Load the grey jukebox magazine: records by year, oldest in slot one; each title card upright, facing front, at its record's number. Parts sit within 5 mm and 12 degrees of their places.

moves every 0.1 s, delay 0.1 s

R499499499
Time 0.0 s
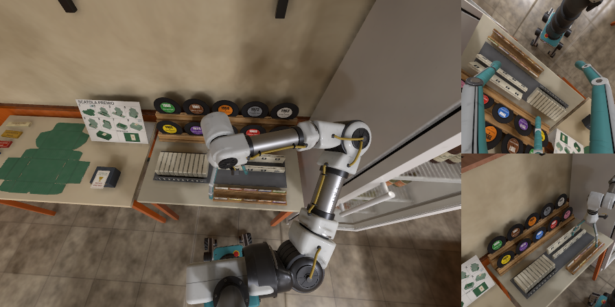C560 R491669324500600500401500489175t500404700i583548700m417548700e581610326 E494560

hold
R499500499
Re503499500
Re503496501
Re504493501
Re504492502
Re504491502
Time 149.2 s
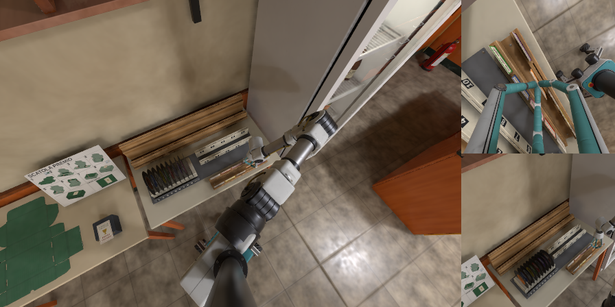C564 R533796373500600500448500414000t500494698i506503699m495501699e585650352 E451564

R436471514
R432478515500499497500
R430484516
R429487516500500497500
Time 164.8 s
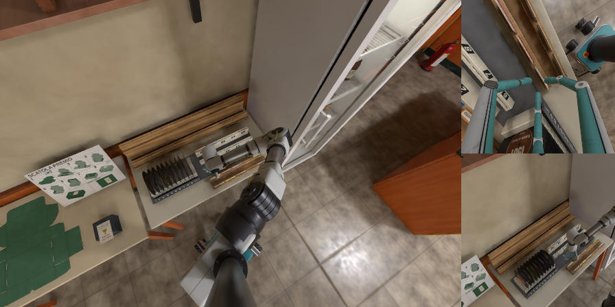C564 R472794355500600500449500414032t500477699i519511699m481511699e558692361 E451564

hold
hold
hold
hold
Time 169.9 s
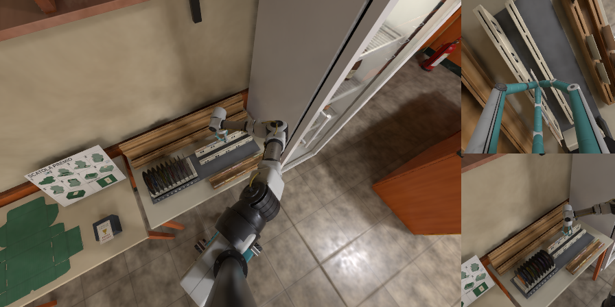C564 R487789415508600499450503413000t500495698i506504699m495502698e552685366 E451564

R488502520
R490502518499499500500
R492503511
R495505505
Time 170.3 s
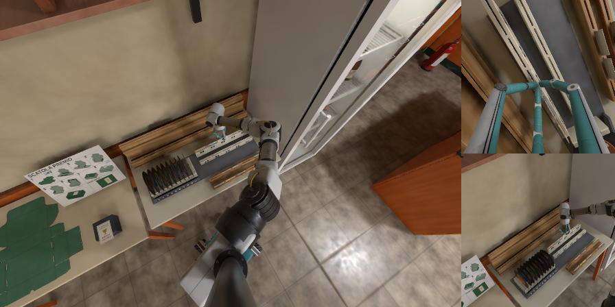C564 R483790422508600496451500413000t500495698i506504699m495502698e544689367 E451564

R497504501
R497504498
R498504498500500502500
R501505499499500504500
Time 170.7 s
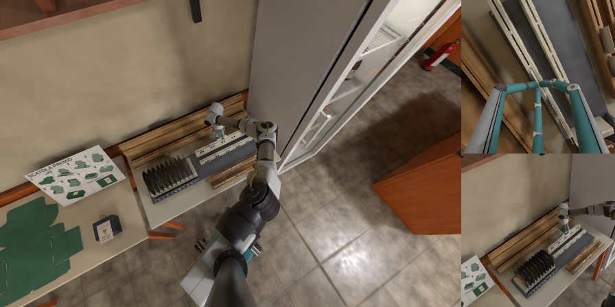C564 R482792423508600496451500413000t500495698i506504699m495502698e542690367 E451564

R504506500497500506500
R505506501497500507500
R504504501497500505500
hold
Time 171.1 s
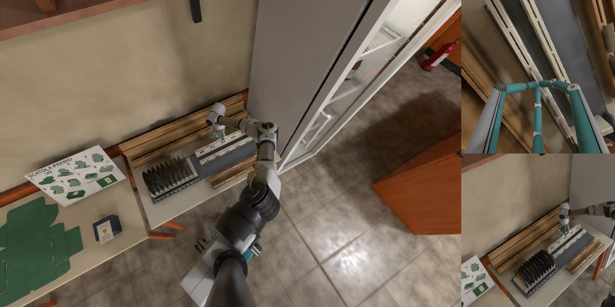C564 R482794423503600494452496413000t500495698i506504699m495502698e543690366 E451564

hold
R500499498500500501500
hold
hold
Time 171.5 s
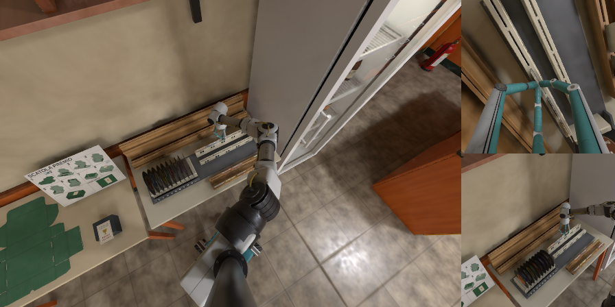C564 R483795423500600492452493413000t500495698i506504699m495502698e544690366 E451564

R500498498t500507498i490494496m509495496
R500497498t500502499i497498499m503498499
Rt500499500i501500500m499500500
R500495498t500499500i501501500m499501500
R500489499t500499500i501501500m499501500
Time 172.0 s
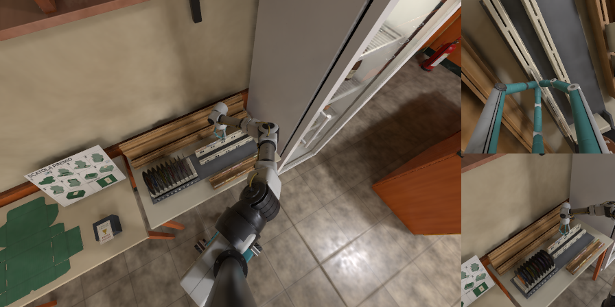C564 R483794423500600492452493413001t500494699i507504699m494502699e544690366 E451564

R501480497t500498500i501501500m498501500
R503472485t500494500i504502500m495503500
R507468470t500488501i509505500m490506501
R511474450501500500500t500488501i510505500m490507501
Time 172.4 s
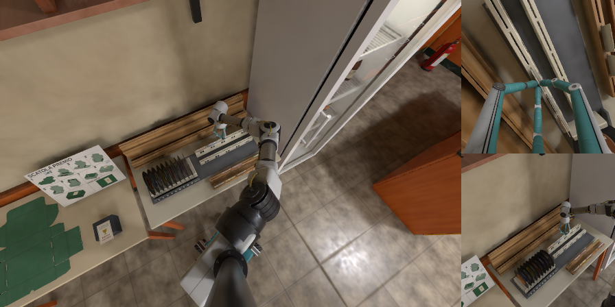C564 R483790422500600493452493413007t500490699i510506700m491504699e546688366 E451564

R514483436m493505500
R515493426502501500500t500497500
R515499423i501501500
R515503421502501500500
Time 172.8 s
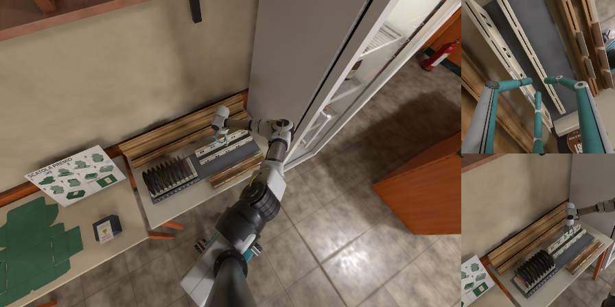C564 R487784404500600495451496413031t500478700i519511700m481511699e564679363 E451564

R516506421502501500500
R516509421
R516511422501502500500
R515514422501502500500
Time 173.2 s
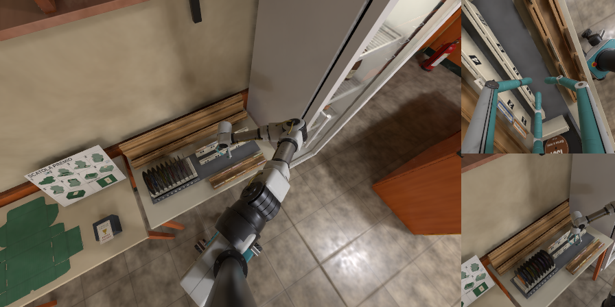C564 R491786383500600498450498413031t500478700i520511700m481511699e571674360 E451564

R514518424502501500500
R513524431
R512528441501501501500
R508528459
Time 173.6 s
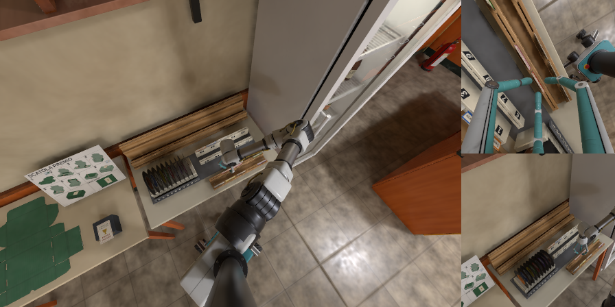C564 R496792361501600500449500414031t500478700i520511700m481511699e575674358 E451564

R505524475e498511498
R503517487500500500500
hold
R500503497
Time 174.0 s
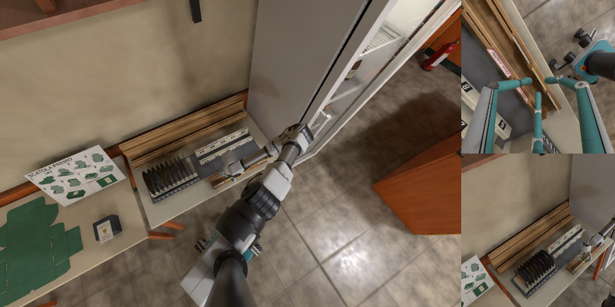C564 R498800351500600500448500414031t500478700i520511700m481511699e575678357 E451564

hold
hold
R500505499t500503500i497498500m502499500
R501510499t500505500i495497500m504498500
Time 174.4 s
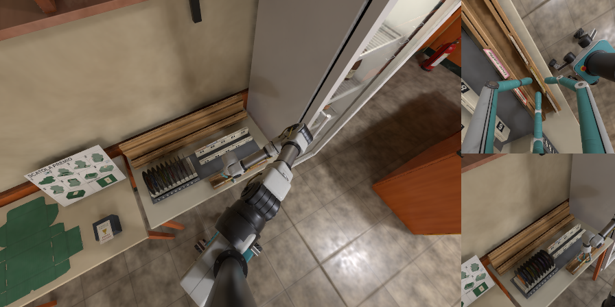C564 R498801351500600500449500414031t500478700i520511700m481511699e575678357 E451564

R501516499t500505500
R501518499t500505500i495497500m503498500
R500516498t500505500i495497500m503498500
R500512498t500505500i495497500m503498500
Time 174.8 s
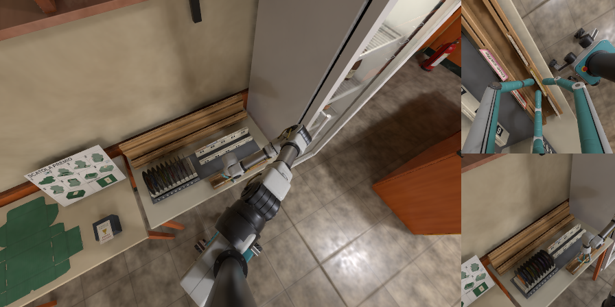C564 R498805351500600500449500414020t500484700i514508700m485509699e574681357 E451564

Rt500505500i495497500m503498500
Rt500505500i495497500m503498500
Rt500505500i495497500m503498500
Rt500505500i495497500m503498501
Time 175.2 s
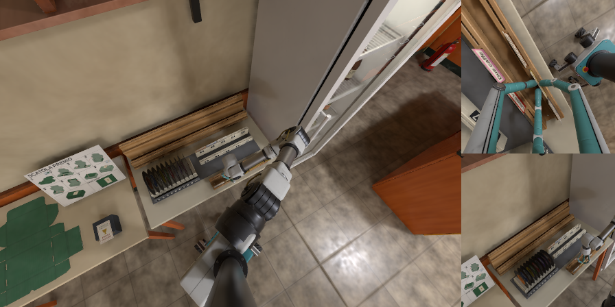C564 R498808350500600500449500414006t500492700i507504700m489506699e573683356 E451564

Rt500506500i500500499m503498501
Ri500500499m504498500
Rm505497500
Rt500503499i498498499m502499499
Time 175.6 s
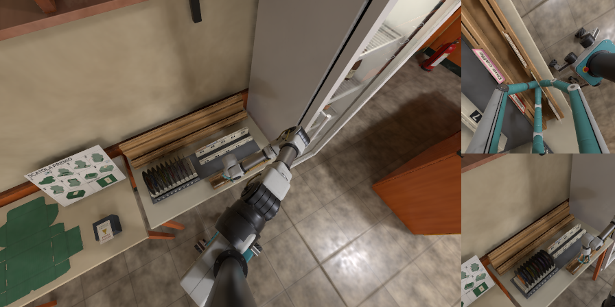C564 R498808351500600500449500414002t500495701i508505700m493504700e573683356 E451564

Rt500507497i492495497m506496497
Rt500511495i487492494m511493494
R500498499t500513494i485490493m514492493
R500496499t500509496i490493495m509494496
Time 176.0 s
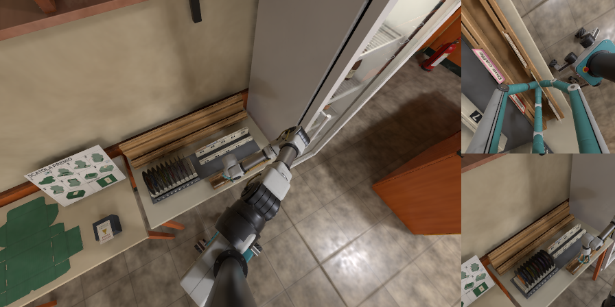C564 R498808350500600500449500414000t500497699i507505699m495504699e573683356 E451564

R500489499t500509497i490493496
R500479499
R500463502
R501449507
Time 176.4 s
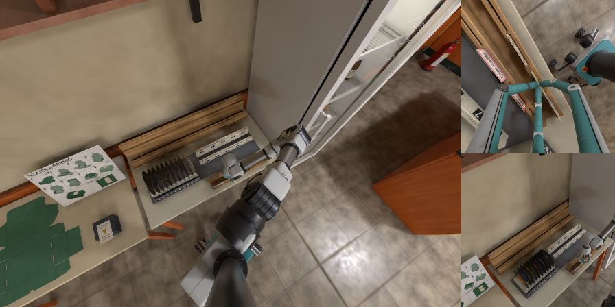C564 R498805350500600500449500414000t500497700i507505700m495504699e574681356 E451564

R502441518500499499500
R504441530500499498500
R505450545
R506461557499500497500
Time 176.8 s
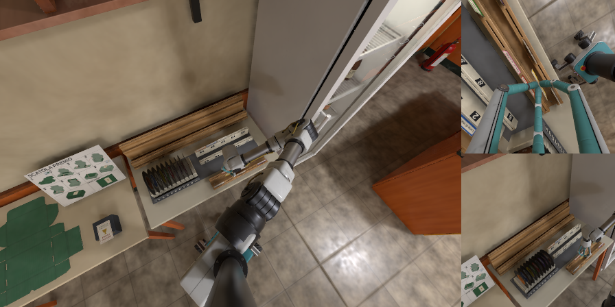C564 R499788357501600500449501414000t500497700i507505700m495504699e577670358 E451564

R507472565499500497500
R507481570500500497500
R507488572500500497500
R507494572
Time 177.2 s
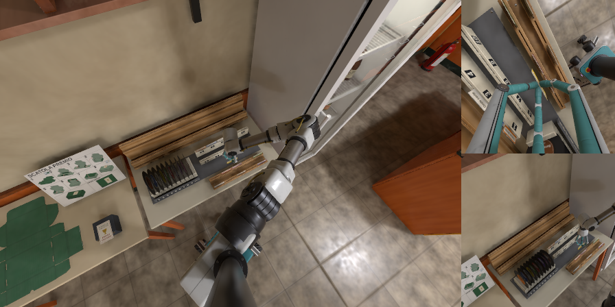C564 R501779377504600500449501414000t500497700i507505700m495504699e578664358 E451564

R508498572500500497500
R508501573
R508505572500499497500
R508508571
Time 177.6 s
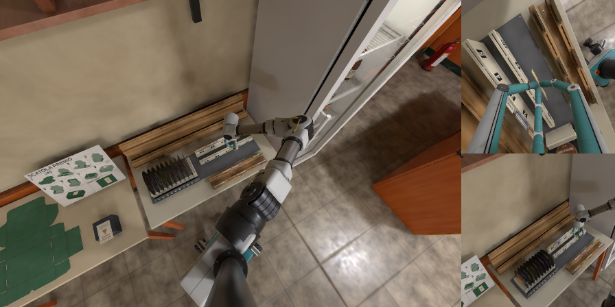C564 R504779400506600499449502414000t500497700i507505700m495504699e574668360 E451564

R507513565e469526511
R506517556501500499500
R505519540t500510496i489492495m510494496
R504518524t500511496i487491494m512493495
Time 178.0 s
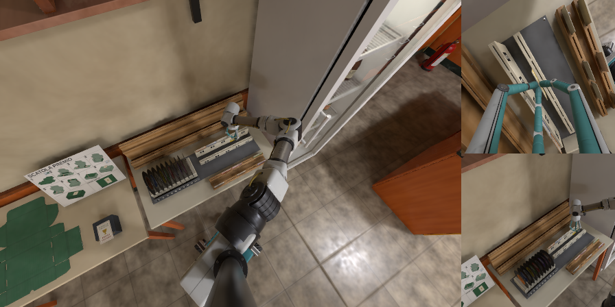C564 R506784420508600498450502413000t500497700i507505700m495504699e565676363 E451564

R502512511t500510496i489492495m510494495
R501506504t500509497i490493496m509494496
hold
hold
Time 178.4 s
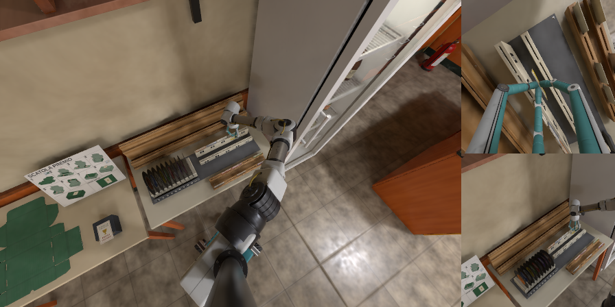C564 R506788424508600499450503413000t500497700i506505700m495504699e561680364 E451564

hold
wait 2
R497499504500499499500
R494499510500498498500
R490500517500497498500
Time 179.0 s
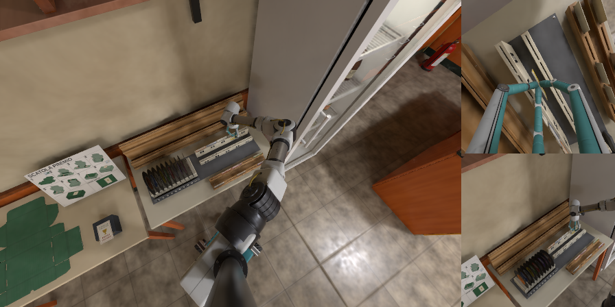C564 R506789425508600499450503413000t500497700i507505700m495504699e560681364 E451564

R487501521501496497500
R487501521
R489502517
R493503511
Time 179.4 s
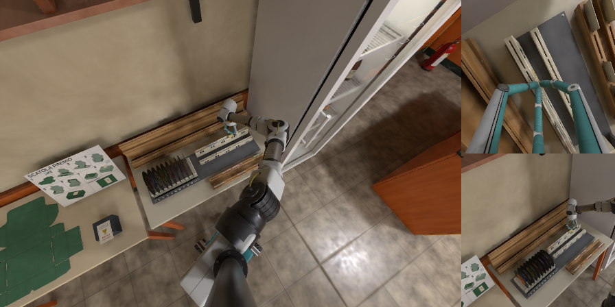C564 R503789431511599500453505412000t500497700i507505700m495504699e553685365 E451564

R496505505
R497505500
R497504498
R498504497500500502500
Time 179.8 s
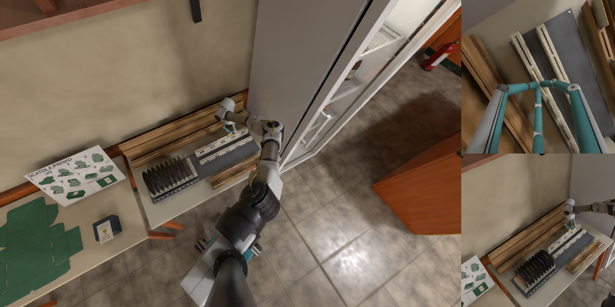C564 R501791434511599500454505412000t500497700i507505700m495504699e548687366 E451564

R500504499498500503500
R503505500497500505500
R505506501496500507500
hold
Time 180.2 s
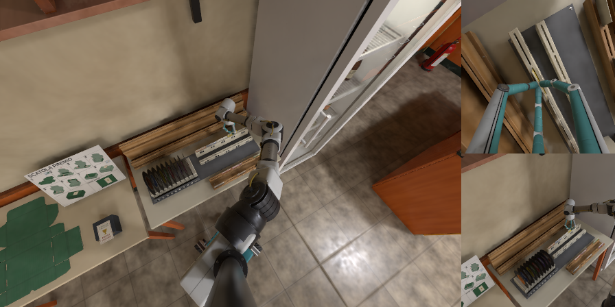C564 R501793434509600499454503411000t500497700i507505700m495504699e548688366 E451564

hold
hold
hold
hold
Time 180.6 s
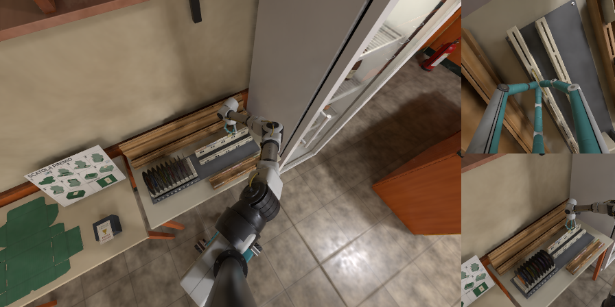C564 R502794434504600496454498411000t500497700i507505700m495504699e548688365 E451564

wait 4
R500497498t500504498i495496498m504497498
Rt500501500i500500501m500500501
Rt500499500i501500500m499500500
R500495498t500498500i501501500m499501500
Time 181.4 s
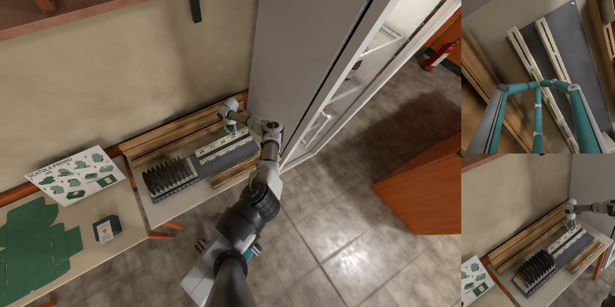C564 R502794434504600496454498411001t500496700i508506700m494504700e548688365 E451564

R500489498i501501499m499501499
R502481496t500498500i502501500m498501500
R510471489t500490500i507503500m493504500
R521467481t500485500i511505500m488507501
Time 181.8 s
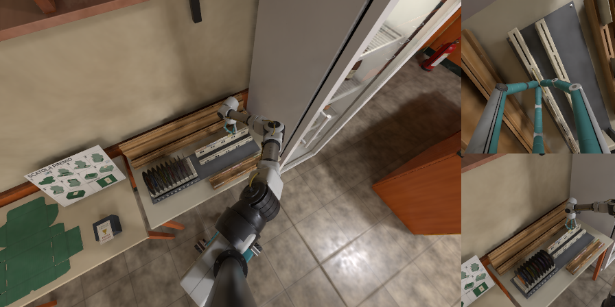C564 R502791434504600496454498411006t500493700i510507700m492505699e549687365 E451564

R535471469501501501500t500487499i510505499m490506500
R546481459501502501500t500493500i504502500m495503500
R553492451501502502500t500498500i501500500
R556498449501502502500
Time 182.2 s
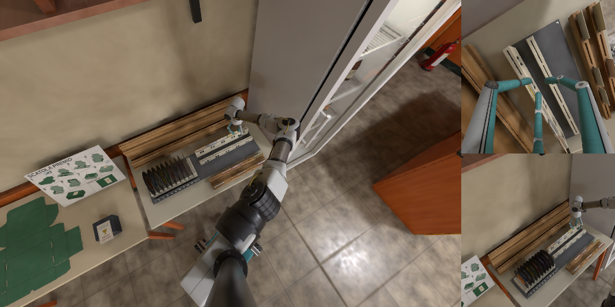C564 R512784426504600498453499412032t500477700i520512700m481512700e564677363 E451564

R557503448501502502500
R557507448501503502500
R557511448
R556515449501503501500
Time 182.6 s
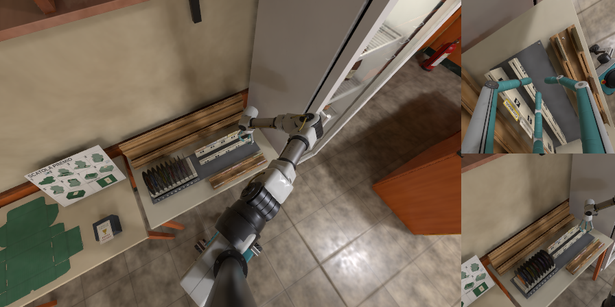C564 R529785411502600499451500413032t500477700i520511700m481512700e579661357 E451564

R550521454
R542526461500502501500
R529527472500501501500
R518524483
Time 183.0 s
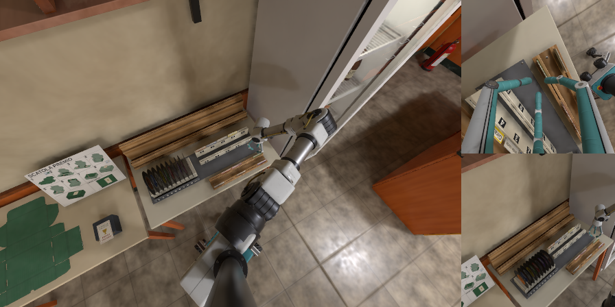C564 R544792398501600500448500414032t500477700i520511700m481512700e584649353 E451564

R509516491
R503509495
R501503497
hold
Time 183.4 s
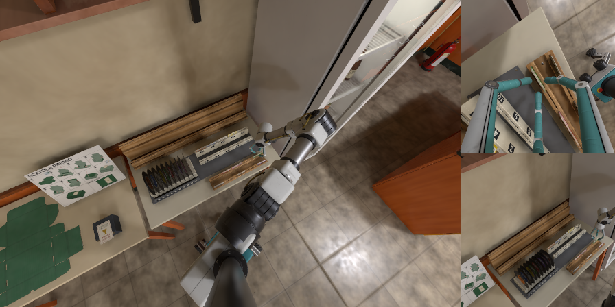C564 R547797395500600500448500414032t500477700i520511700m481512700e584650353 E451564

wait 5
R499499499
hold
hold
hold
hold
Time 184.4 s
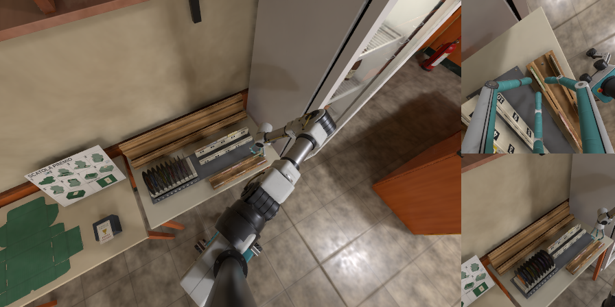C564 R547798395500600500448500414032t500477700i520511700m481512700e584650353 E451564

R500504499t500505500i495497500m504497500
R500510499
R500516499t500505500i495497500m504497500
R500518499t500505500i495497500m504497500
R500516498t500505500i495497500m504498500
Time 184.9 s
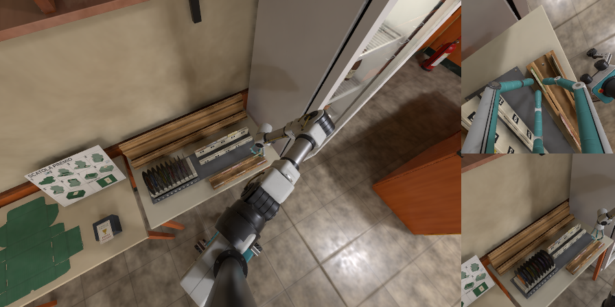C564 R547800395500600500448500414022t500483700i515508700m485509700e584653354 E451564

R500511498t500505500i495497500m504498500
R499506498t500505500i495497500m504498500
R500502499t500505500i495497500m504497500
Rt500505500i495497500m504497500
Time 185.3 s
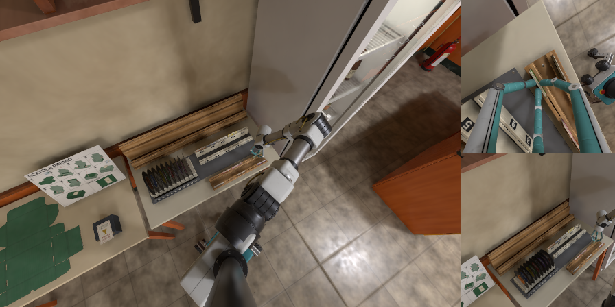C564 R547805395500600500448500414008t500490700i508505700m490506700e583656354 E451564

Rt500505500i499500500m504498500
Rt500506500m505498500
Rt500502499i496498498m502499499
Rt500505497i490493496m506496497
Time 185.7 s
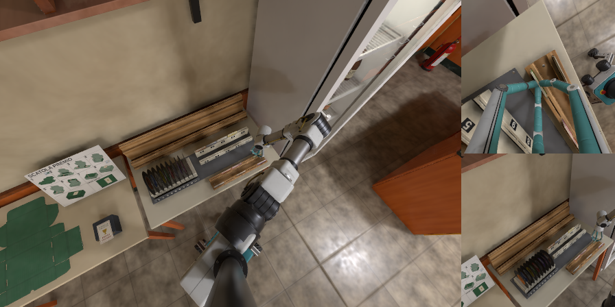C564 R547805396500600500448500414001t500494700i508505701m494504700e583657354 E451564

Rt500509495i485491493m511493494
Rt500511496i484490493m514493494
Rt500511496m513493494
hold
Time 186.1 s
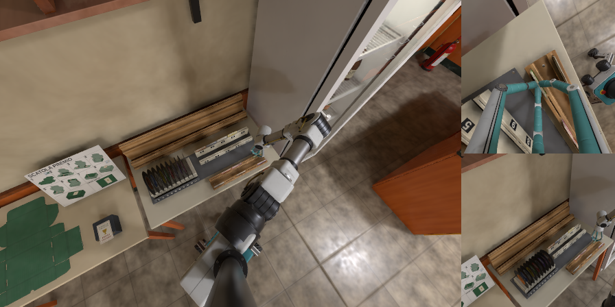C564 R547805395500600500448500414000t500495699i506504700m495502699e583657354 E451564

R499495498t500510496
R499488498
R499477499
R498461503
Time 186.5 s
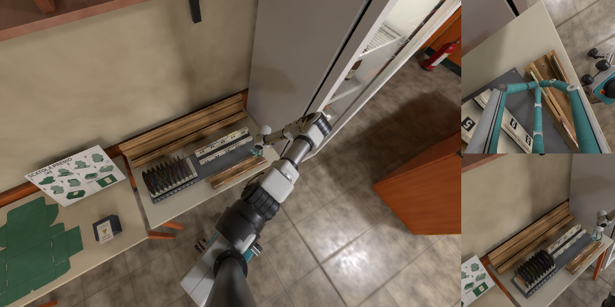C564 R547804395500600500448500414000t500495699i506504700m495502699e583656354 E451564

R494448509500499499500e507473493
R486445523500499498500
R477450536499499497500
R470462550499499497500
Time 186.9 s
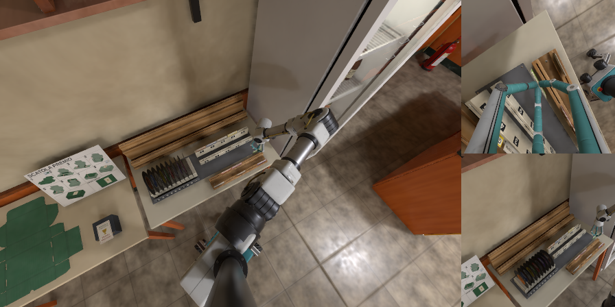C564 R545789400501600501449501414000t500495699i506504700m495502699e585647353 E451564

R466474558499500496500
R463486563499500496500
R463494564500500496500e461562524
R465504560500499496500
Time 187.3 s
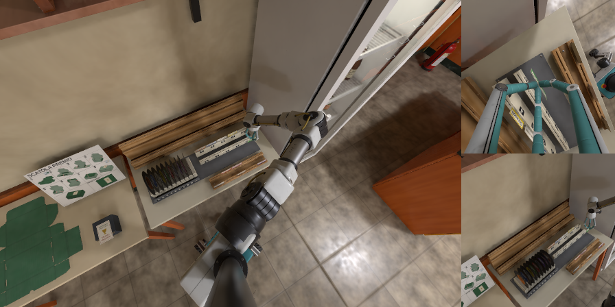C564 R535781418505600499450502414000t500495699i506504700m495502699e581656356 E451564

R469511552
R477517536
R486518521
R494513508501500499500
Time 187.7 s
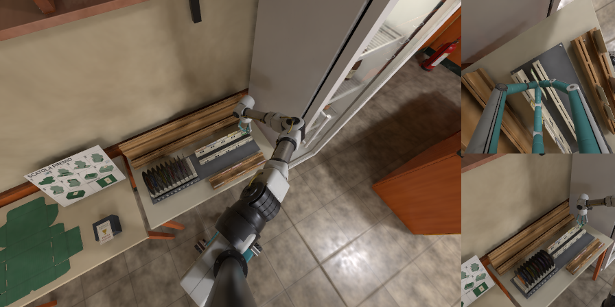C564 R526786433508600499450503413000t500495699i506504700m495502699e568674361 E451564

hold
hold
hold
hold
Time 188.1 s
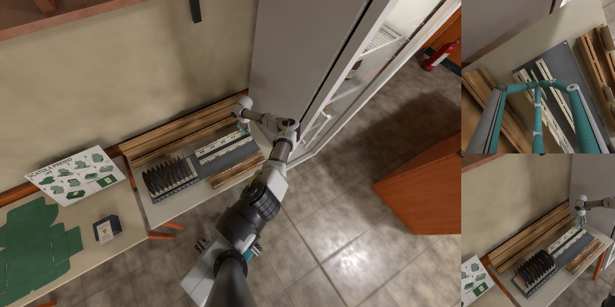C564 R525788435508600499450503413000t500495699i506504700m495502699e564678362 E451564

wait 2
R497499504
R494499510500499499500
R489500517
R487500521500498498500
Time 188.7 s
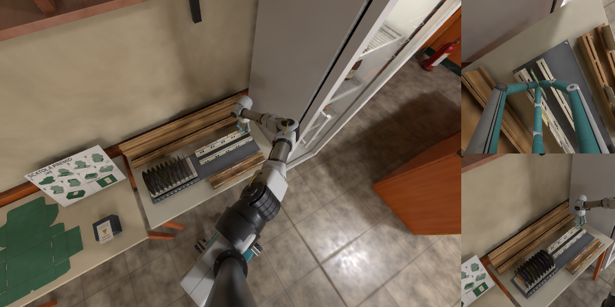C564 R525789436508600499450503413000t500495699i506504700m495502699e562679363 E451564

R487501520
R489501517501499499500
R493503510
R496505504
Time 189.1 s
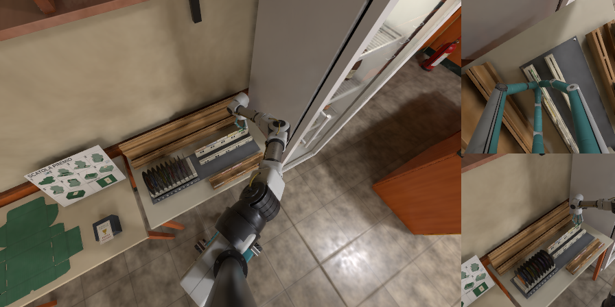C564 R521789443510600499452504412000t500495699i506504700m495502699e553684365 E451564

R497505499
R497504497
R498504497500500502500
R500504498498500504500
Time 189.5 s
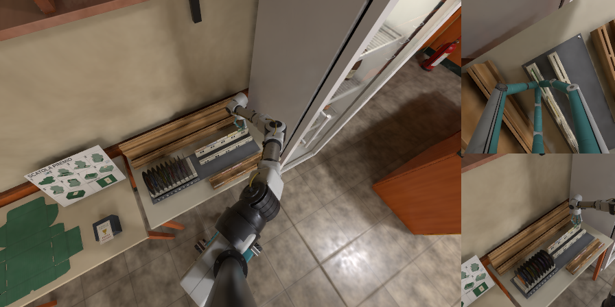C564 R520791444510599500452504412000t500495699i506504700m495502699e551686365 E451564

R503505500497500506500
R505505501496500507500
R504503500
R502501499
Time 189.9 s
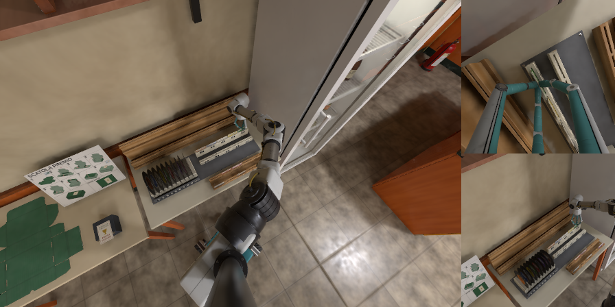C564 R520793444505600497452500412000t500495699i506504700m495502699e549687365 E451564

hold
hold
hold
hold
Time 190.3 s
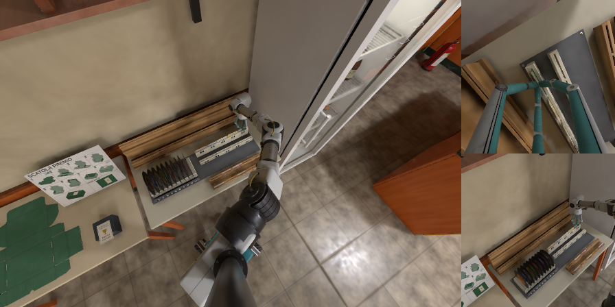C564 R520794445503600495452497412000t500495699i506504700m495502699e548688365 E451564

hold
hold
R501497497
hold
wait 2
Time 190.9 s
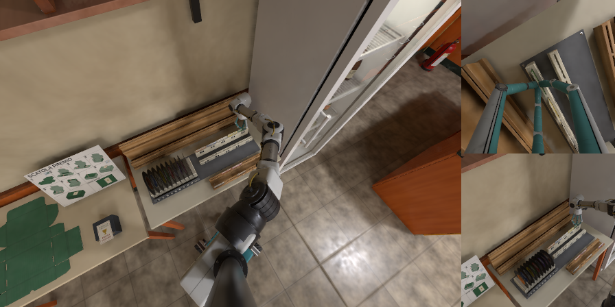C564 R520794444503600495452497412000t500495699i506504700m495502699e548688365 E451564

hold
Rt500505499i492495497m506497498
R500497497t500501500i500500501m500500501
R500496497t500499500i501500500m499500500
R500495497t500498499i501500499m499501499
